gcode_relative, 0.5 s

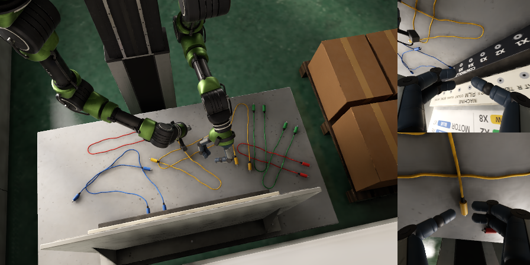R 181 88 869, -21 -8 -97, 33 -94 0, 25, tips 0 -22 129, 12 21 130, -12 20 130. L 371 201 1061, 37 -37 -85, 71 71 0, 24, tips 0 21 129, 12 -20 131, -12 -20 131. Base. Camera 694 88 2153, -37 8 -93, 19 98 0

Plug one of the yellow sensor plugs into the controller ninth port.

T1 G91 G1 X-0.1 Y-0.7 Z-12.6 A0.0 B0.0 C0.0 S25.6
T2 G91 G1 X0.1 Y0.4 Z-0.1 A0.0 B0.0 C0.0 S24.0
